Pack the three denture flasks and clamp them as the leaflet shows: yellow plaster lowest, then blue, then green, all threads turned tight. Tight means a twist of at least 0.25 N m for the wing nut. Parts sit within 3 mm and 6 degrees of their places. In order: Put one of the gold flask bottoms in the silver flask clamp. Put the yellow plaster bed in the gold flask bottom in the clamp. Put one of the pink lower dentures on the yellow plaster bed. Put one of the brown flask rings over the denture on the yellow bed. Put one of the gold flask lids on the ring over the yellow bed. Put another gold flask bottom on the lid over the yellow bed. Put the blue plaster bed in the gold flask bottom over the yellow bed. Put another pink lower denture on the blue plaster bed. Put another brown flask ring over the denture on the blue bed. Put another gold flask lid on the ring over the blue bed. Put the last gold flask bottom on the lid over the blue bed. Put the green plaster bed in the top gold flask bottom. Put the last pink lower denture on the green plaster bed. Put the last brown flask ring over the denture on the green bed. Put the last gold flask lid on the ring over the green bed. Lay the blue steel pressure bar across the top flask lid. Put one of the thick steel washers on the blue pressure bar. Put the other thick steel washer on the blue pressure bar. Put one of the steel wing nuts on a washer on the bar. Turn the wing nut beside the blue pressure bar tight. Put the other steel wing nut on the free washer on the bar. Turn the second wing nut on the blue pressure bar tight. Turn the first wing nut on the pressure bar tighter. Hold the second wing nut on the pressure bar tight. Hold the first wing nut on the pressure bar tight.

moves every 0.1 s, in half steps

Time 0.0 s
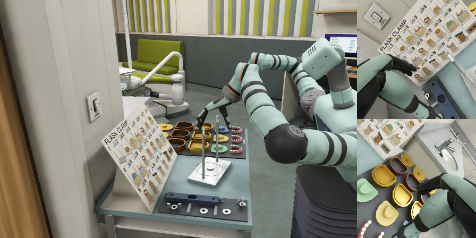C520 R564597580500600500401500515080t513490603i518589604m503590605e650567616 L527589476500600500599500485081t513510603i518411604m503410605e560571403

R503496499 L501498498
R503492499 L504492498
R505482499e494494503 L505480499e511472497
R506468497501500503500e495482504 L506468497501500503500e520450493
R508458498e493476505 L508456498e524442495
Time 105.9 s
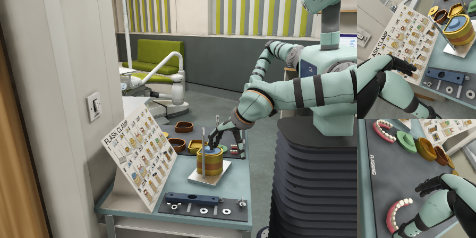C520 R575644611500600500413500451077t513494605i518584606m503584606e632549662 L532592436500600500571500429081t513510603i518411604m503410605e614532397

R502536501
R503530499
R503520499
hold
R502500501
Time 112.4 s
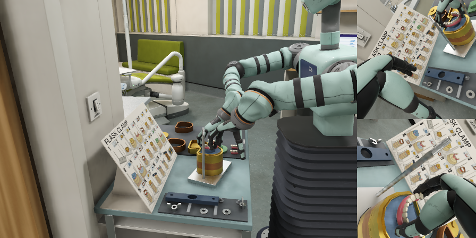C520 R528622509494600502402494481061t513502605i518575606m504577605e565564586 L531592436500600500571500429081t513510603i518411604m503410605e614532397

R503510502
R503512502
R503512502t502511500
R502510501
R501508503
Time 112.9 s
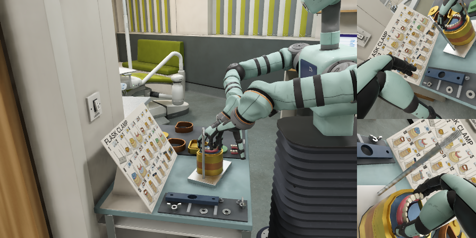C520 R528626509493600502402493481061t514502605i518575606m504577605e565567585 L531592436500600500571500429081t513510603i518411604m503410605e614532397

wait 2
R503498502
hold
Rt500508501i499495501m501496500
Rt500503500i500498500m500499500
Rt500499500i500501500m500501500
Rt500498500m500501500
hold
R502496501t500497500i499501500m500501500
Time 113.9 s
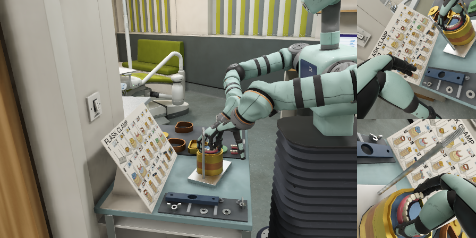C520 R527626509493600503402494481063t514502605i518578606m503579605e565567585 L531592436500600500571500429081t513510603i518411604m503410605e614532397

R499496502t500495500i499502500m501502500
R499494502t500491500i499506500m501506500
R500490500t499493499i500503500m500503500
R503488502t499490498i500505500m500504500
R507486504t499490497i500504500m500504500
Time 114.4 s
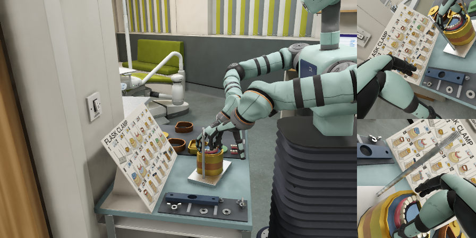C520 R527625509493600502402493481078t513493604i518585606m504584606e565566585 L531592436500600500571500429081t513510603i518411604m503410605e614532397

R507472504t500488496i500509497m500509498
R506454506t500488494i500512494m500513495
R509430512500502500500t499489494i500514493m500514493e491454511
R516412521500504500500t498493496i500513493e492440518
R519406532501506498500t500497498i500510494e495438529
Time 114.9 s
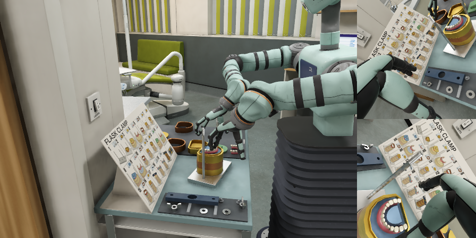C520 R530608512493600502402493483080t511478597i517597601m504600599e564557589 L531592436500600501571500429081t513510603i518411604m503410605e614532397

R516404544499508497500t501499499i501507495
R512414560499510497500i501505496
R507430573499510497500
R496458588501510498500i500503497
R485486598502510497500i500503497
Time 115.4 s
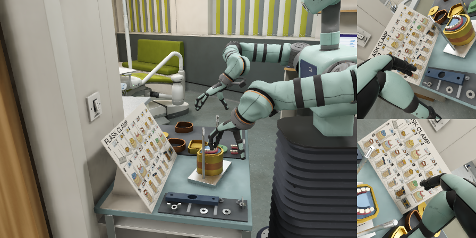C520 R530591532494600502400494492080t513478597i518600599m504601598e566543605 L532592436500600501571500429081t513510603i518411604m503410605e614532397

R479510601500510496500i500503497
R476524599499510497500i500503497
R474534598499510497500i500503497
R475538596501510498500i500503497
R474540593500510500500i500503497
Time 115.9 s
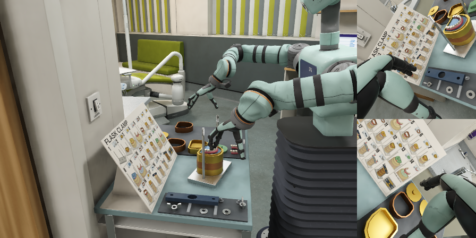C520 R523600558497600502400497501080t513478597i518600599m504601598e574549626 L531592436500600500571500429081t513510603i518411604m503410605e614532397

R475540592498510499500i500503497
R476540594498510499500
R478538595500508500500
R478534598500508500500
R480532599498510499500
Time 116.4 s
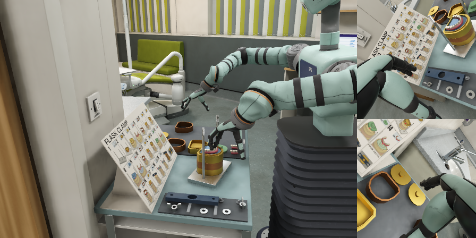C520 R516611585498600501400498510080t513478597i517600599m504601598e585555639 L531592436500600500571500429081t513510603i518411604m503410605e614532397

R481534597498510499500
R480536595500510500500
R479540594500510500500
R477544593500510500500e515512511
R477548588500508500500
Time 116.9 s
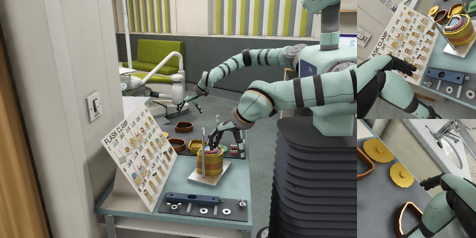C520 R509623611500600500402500519080t513478597i517600599m504601598e593558645 L531592436500600500571500429081t513510603i518411604m503410605e614532397

R478550587500506500500
R482554580
R484554569
R489546547
R495536525
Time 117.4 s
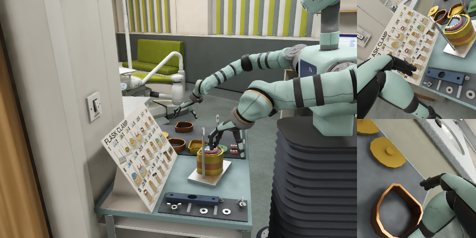C520 R504638629500600500402500521080t513478597i517600599m504601598e593565645 L531592437500600500571500429081t513510603i518411604m503410605e614532397

R498518511
hold
hold
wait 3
R501498498
R502498497
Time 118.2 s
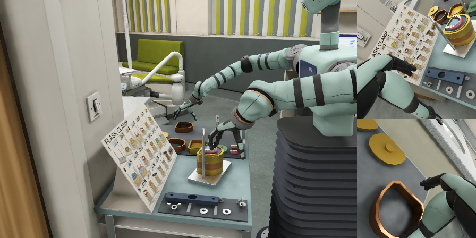C520 R504640629500600500402500521080t513478597i517600599m504601598e593567644 L531592436500600500571500429081t513510603i518411604m503410605e614532397

hold
hold
hold
R502508501
R502522501498500499500
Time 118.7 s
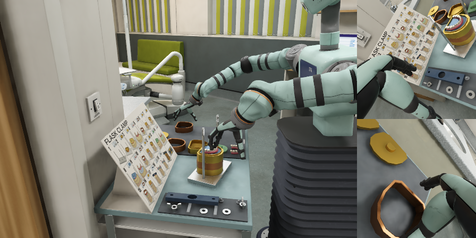C520 R504641629500600500402500521080t513478597i517600599m504601598e593567644 L531592436500600500571500429081t513510603i518411604m503410605e614532397

R502530501
R502534501
R503530499
R503520499
R502508501
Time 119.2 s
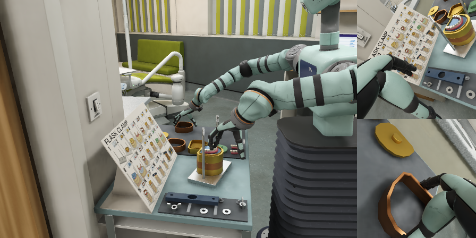C520 R504649629500600499402500521080t513478597i517601599m504601598e592573641 L531592436500600500571500429081t513510603i518411604m503410605e614532397

Ri501503497
Ri501503496
Rt500502501i501494503m500497502
Rt500505503i500489506m500495503
Ri500495502m500495503
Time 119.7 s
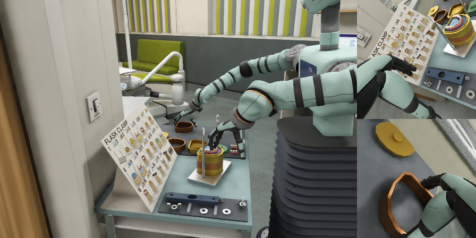C520 R504649629500600500402500521080t513480598i518597600m504598600e592573641 L531592436500600500571500429081t513510603i518411604m503410605e614532397

Rt500504502m500495503
Rm500496503
Rm500496503
Rt500501501i500501500m500499500
Rt500503501i500501499m500500499
Rt500503502
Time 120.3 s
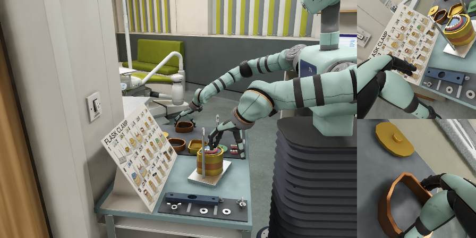C520 R504650629500600500402500521080t513484600i518597600m504595603e592573641 L531592436500600500571500429081t513510603i518411604m503410605e614532397

Rt500503502
Rt500504502i500502499
Rt500503501
Rt500513503i499495502m500495501
Rt500525504i499486505m500490502
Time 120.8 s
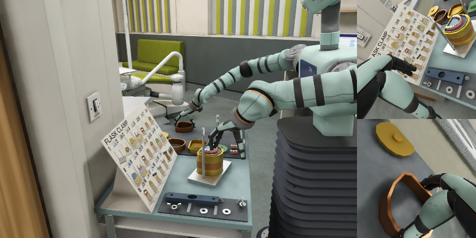C520 R504650629500600500402500521080t513489602i518596599m504595602e592573641 L532592436500600500571500429081t513510603i518411604m503410605e614532397

Rt501534502i499480505m500486502
Rm500485502
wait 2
R503492499
R503486499t500530502
R503472499
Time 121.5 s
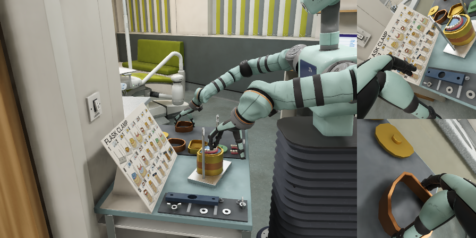C520 R504648629500600500402500521080t513491603i518594600m503594602e592572641 L531592436500600500571500429081t513510603i518411604m503410605e614532397

R503460495
R504452472e497472505
R506450446500502500500
R509452424500504500500
R510458406500506500500
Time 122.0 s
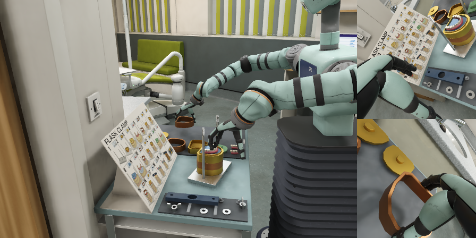C520 R505636616500600500403500523080t513492603i518595599m503595602e592566643 L532592436500600500571500429081t513510603i518411604m503410605e614532397

R509460399500508500500
R510464398500508500500
R510466398500508500500e460494461
R513466397499508497500
R513466397499506497500
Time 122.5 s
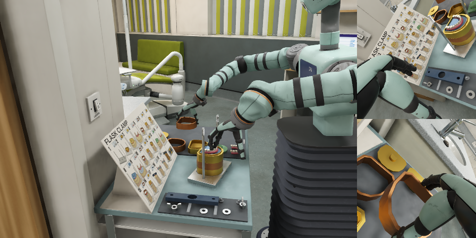C520 R508627587501600500405501531080t513492603i518595599m503595602e582565634 L531592436500600500571500429081t513510603i518411604m503410605e614532397

R510466398500506500500t499529501i500482505m500483502
R510466398500508500500
R510468398500508500500
R509468399500508500500
R509466399500508500500e462484421
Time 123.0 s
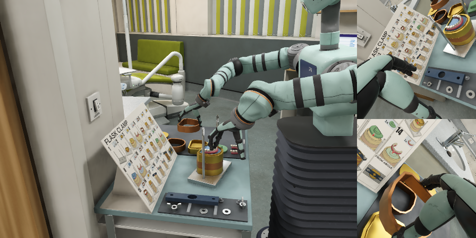C520 R510619558501600500408501538080t513492603i518596599m503595602e571565616 L531592436500600500571500429081t513510603i518411604m503410605e614532397

R511464400500508500500
R513464401500508500500
R518468400499506502500
R524472401499506502500
R536482405500508500500
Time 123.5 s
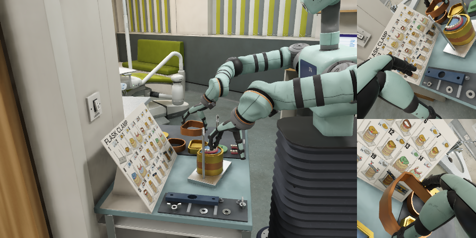C520 R515611530500600500411500545080t513492603i518596599m503595602e564560592 L531592436500600500571500429081t513510603i518411604m503410605e614532397

R548494408498506499500
R557508420499504502500t499528501i500481505
R559520437499502502500
R546528460
R530526480
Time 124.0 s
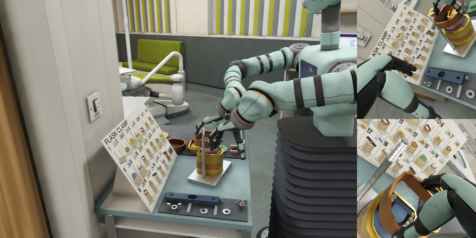C520 R528617512500600500412500547080t513492603i518596599m503595602e565561574 L532592436500600500571500429081t513510603i518411604m503410605e614532397

R516516493
hold
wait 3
Rt498527501m500482502
R502494504
hold
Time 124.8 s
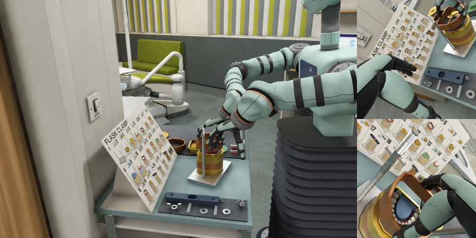C520 R529618511500600499412501547080t512492603i518596599m503595602e565563573 L531592436500600500571500429081t513510603i518411604m503410605e614532397

R502496504
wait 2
R503498502
R506500501499498502500
R506506501
R503514502t500526502m500481503
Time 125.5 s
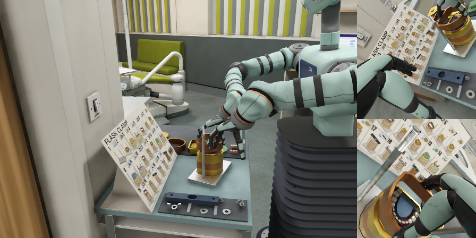C520 R529619511500600499411500546080t512492603i518596599m504596602e565563574 L531592436500600500571500429081t513510603i518411604m503410605e614532397

R503516502
R503514502
R503512502
R502510501
R502504501498502499500
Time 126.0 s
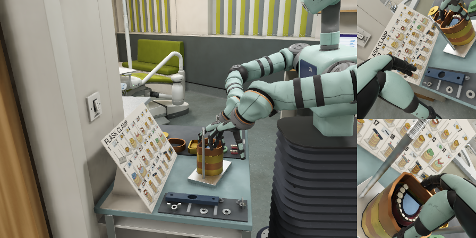C520 R529624511500600499411500546080t512491603i518595600m504595603e566566573 L531592436500600500571500429081t513510603i518411604m503410605e614532397

R501498503
R499498502500502500500
R498496503
R498496503
hold
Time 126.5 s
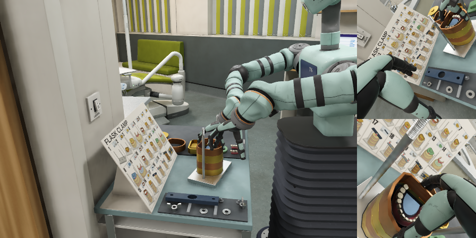C520 R529624511500600499412501548080t511491603i518595600m504594603e566566573 L532592436500600500571500429081t513510603i518411604m503410605e614532397

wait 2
R502498501t501514503i500491503m500491502
Rt500501500i500500501m500500501
Rt500499500i500501499m500501499
Rt500499500i500502499m500502499
Rt500499500i500502498m500502498
Rt500499500i500503498m500503498
Rt501493496i500510493m500507494
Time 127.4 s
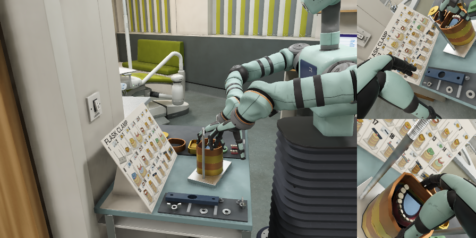C520 R529624511500600499412501548080t511486602i518599597m504598601e566567573 L531592436500600500571500429081t513510603i518411604m503410605e614532397

Rt502489493i500509494m500505496
Rt500492495i500506497m500501499
Rt501497498i500501500m500498502
Rt500501501i500498502
Ri500496503
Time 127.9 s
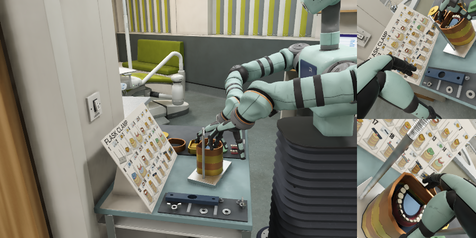C520 R529624511500600499412501548080t513478597i518605594m504600599e566567573 L531592436500600500571500429081t513510603i518411604m503410605e614532397

Ri500495503
Rt500501500i500495503
Ri500496503
hold
hold
hold
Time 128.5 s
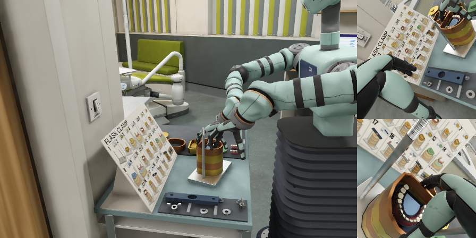C520 R529624511500600499412501548080t513479598i518599598m504600599e566567573 L531592436500600500571500429081t513510603i518411604m503410605e614532397

R502486504
R502468504
R495454509t500505502i500494503m500494503
R483448522t500510506i500494504
R466450543500496500500i500494503m500495503
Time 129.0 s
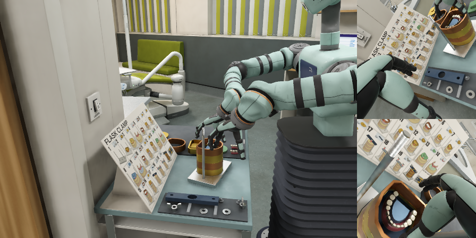C520 R527616514500600499412501548080t512483600i518595601m504596602e565562576 L531592436500600500571500429081t513510603i518411604m503410605e614532397

R451454562500492500500i500495503m500496503
R445460577500490500500i500495502m500496502
R445466584500490500500t500503501i500498501m500499500
R455472590502490501500t500511503i500494502m500497500
R468480597502490501500t500502500i500499500m500499500
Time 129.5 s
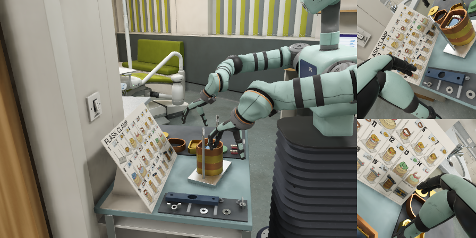C520 R512606534500600499408501539080t512492604i518589604m504592604e564558595 L531592436500600500571500429081t513510603i518411604m503410605e614532397

R475484601500490500500t500508501i500495501m500496501
R478484603500490500500t500495499i500501500m500498502
R480484604502490501500t500494499i500502500m500500501
R480482604500490500500
R480482604500490500500
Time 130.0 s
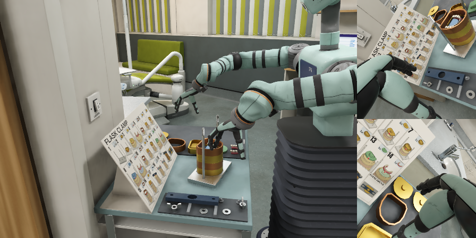C520 R505602563500600499405500530080t512490603i518589604m504590605e571557618 L531592436500600500571500429081t513510603i518411604m503410605e614532397

R481480602502492501500
R481484602500492500500
R481494605500490500500
R482508603500492500500
R483520594500496500500
